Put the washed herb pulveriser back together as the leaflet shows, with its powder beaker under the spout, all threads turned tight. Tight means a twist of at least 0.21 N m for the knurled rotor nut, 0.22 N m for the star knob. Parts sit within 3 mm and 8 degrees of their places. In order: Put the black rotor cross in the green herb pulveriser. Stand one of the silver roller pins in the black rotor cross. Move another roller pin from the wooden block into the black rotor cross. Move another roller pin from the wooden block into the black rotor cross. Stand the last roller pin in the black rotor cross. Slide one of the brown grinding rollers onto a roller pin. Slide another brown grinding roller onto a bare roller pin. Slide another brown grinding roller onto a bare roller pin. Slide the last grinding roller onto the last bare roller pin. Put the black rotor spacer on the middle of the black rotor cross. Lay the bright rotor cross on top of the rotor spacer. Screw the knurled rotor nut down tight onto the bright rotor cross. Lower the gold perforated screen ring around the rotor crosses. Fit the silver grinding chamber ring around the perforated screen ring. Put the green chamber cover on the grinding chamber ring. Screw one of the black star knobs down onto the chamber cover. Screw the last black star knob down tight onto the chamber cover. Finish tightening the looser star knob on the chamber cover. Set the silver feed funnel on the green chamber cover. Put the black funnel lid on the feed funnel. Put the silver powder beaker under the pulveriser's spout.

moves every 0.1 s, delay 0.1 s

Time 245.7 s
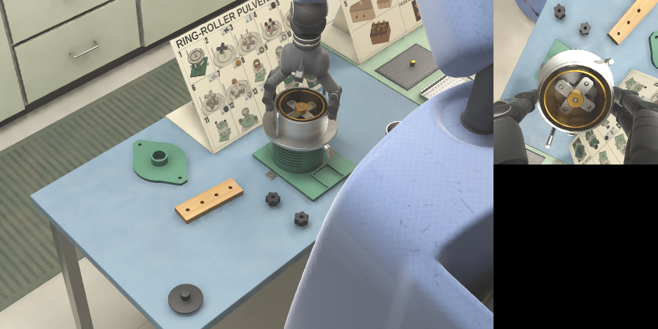C545 R537796590500600498404501529122t500426677i515570678m485571678e634662583

hold
R500498499
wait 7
Rt500517501i500487501m500486501
R500499498t500505501i500496501m500496501
Rt500499500i500501500m500501500
Rt500498500i500502500m500502500
Rt500497500i500503500m500503500
Rt500496500i500504500m500504500
R499499499t500495500i500507500m500507500
Ri500505500m500505500
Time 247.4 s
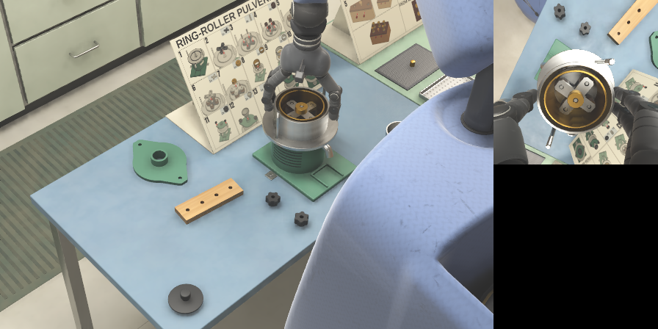C545 R538797590500600498404500530130t500422677i515574678m485575678e634662583

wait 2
Rt500501500
hold
R500497498
R500494498
R500490499501500500500
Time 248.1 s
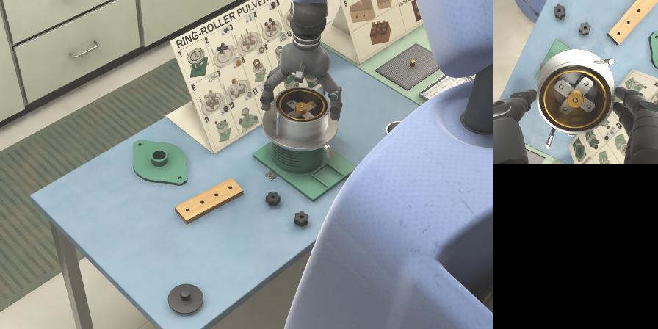C545 R537796590500600498404500529138t500419677i515579678m485580678e634662583

R500486499
R500483498501500500500
R499486498
R500491499
R500495499
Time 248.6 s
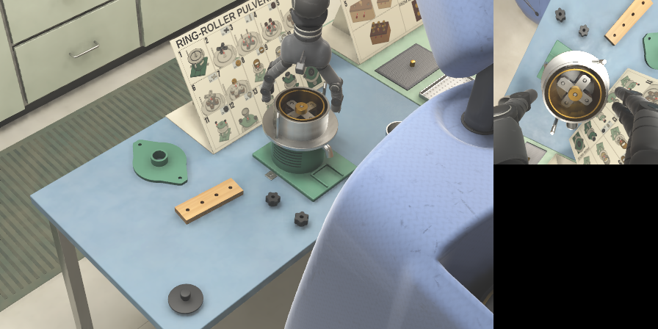C545 R537790590500600500404500529138t500419677i515579678m485580678e635659583

hold
hold
R494493498t500505500i500495500m500495500
R486487498500499500500t500512500i500489500m500488500
R474487497500495500500i500489500m500488500e476491502
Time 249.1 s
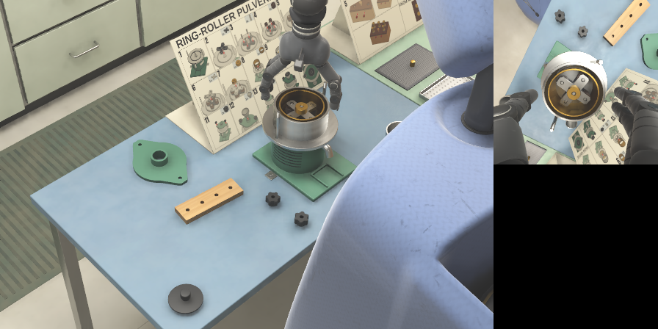C545 R536788590500600500404500529132t500422677i515577678m485577678e635659583

R463491496500489500500t500508500i500489500m500488500
R452495496501485500500t500505500i500489500m500488500
R445498496501482500500t500504500i500488500m500488500
R443502495500481500500t500506500i500488500m500488500e441499500
R443505495500481500500t500508500i500488500m500488500
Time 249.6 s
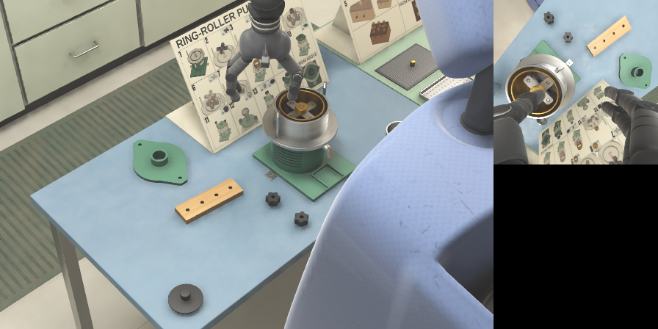C545 R512785589500600500400500504102t500434677i515559678m485558678e613655584

R444511495501481500500t500509500i500490500m500495500
R446519495501481501500t500509500i500495500m500495500
R450527495500481501500t500509500i500497500m500497500e445516492
R453532496500481501500t500509500
R455535497501481501500t500501500i500496500m500496500
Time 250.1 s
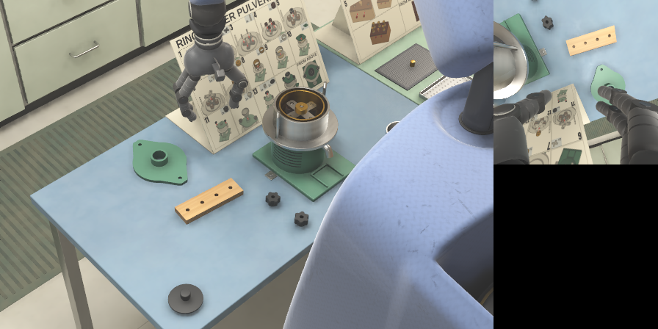C545 R482796588501600499405501468079t500447677i515548678m485549678e581659581

R456535496501481501500t500507499i500491499m500491499
R458535496501481501500t500503500i500498500m500498500
R460535497501482501500t500502500i500502500m500502500e454527483
R468532497501486501500e461524484
R476527497502490501500e470522487
